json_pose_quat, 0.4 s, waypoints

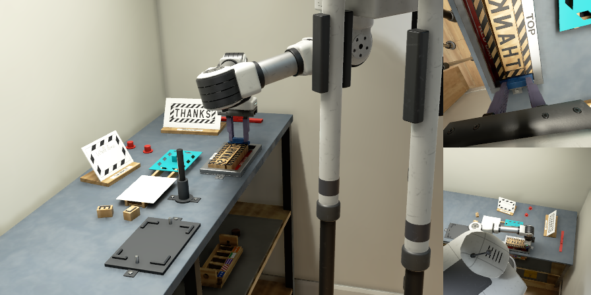R 549 137 44, 0 0 -100, 77 64 0, 35. Base. Camera -885 1020 681, 81 -46 -37, -52 -85 -6
{"arm": {"position": [0.549, 0.137, 0.044], "rotation": [0.002, -0.426, -0.905, -0.001], "gripper": 0.035}, "base": [0.000, 0.000, 0.000]}

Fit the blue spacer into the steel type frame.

{"arm": {"position": [0.550, 0.138, 0.035], "gripper": 0.023}}
